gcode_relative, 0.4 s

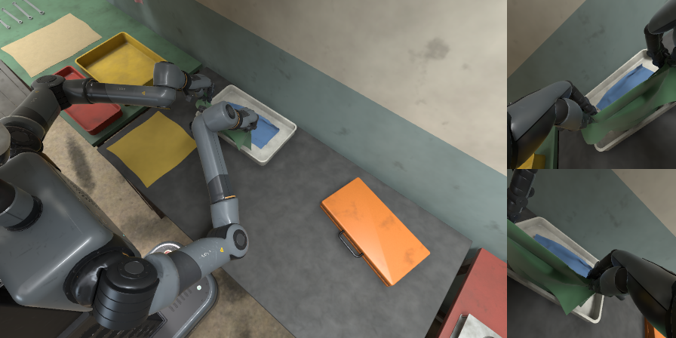R 630 7 139, 2 -1 -100, 100 2 2, 0, tips 14 54 121, 25 63 126, 6 70 122, -14 43 56. L 622 192 160, 3 0 -100, -100 -1 -3, 0, tips 9 -53 120, 24 -53 126, 6 -71 122, -14 -43 56. Base. Camera 194 -430 977, 36 32 -88, 67 -74 0

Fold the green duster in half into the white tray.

T1 G91 G1 X5.2 Y-0.1 Z-15.8 A0.1 B-0.2 C0.0 S0.0
T2 G91 G1 X7.2 Y0.3 Z-15.8 A0.0 B-0.5 C0.0 S0.0
